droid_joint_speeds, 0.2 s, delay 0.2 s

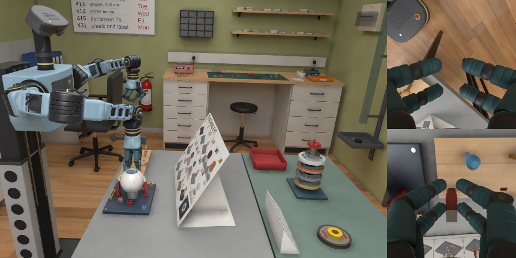R joints 100 40 -112 110 92 -72 -23, 430 -128 74, 0 1 -100, -3 100 1, 11, tips 19 -14 131, 19 13 131, -19 15 132, -19 -15 132. L joints 138 93 -123 131 -82 103 90, 335 343 202, 0 0 -100, 64 77 0, 20, tips 19 18 109, 19 -18 109, -19 -18 109, -19 18 109. Torso joints 726. Base. Camera 684 -1223 638, -1 94 -34, 100 3 3

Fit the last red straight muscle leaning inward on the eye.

[0.28, 0.18, 0.28, 0.07, 0.33, -0.40, -0.75, 0.90, 0.000, 0.000, 0.000, 0.000, 0.000, 0.000, 0.000, 0.000, 0.000, 0.000, 0.000, 0.000, 0.00, 0.00, 0.00, 0.00, 0.00, 0.00, 0.00, 0.82, 0.000, 0.000, 0.000, 0.000, 0.000, 0.000, 0.000, 0.000, 0.000, 0.000, 0.000, 0.000, 0.000, 0.000, 0.000, 0.00]
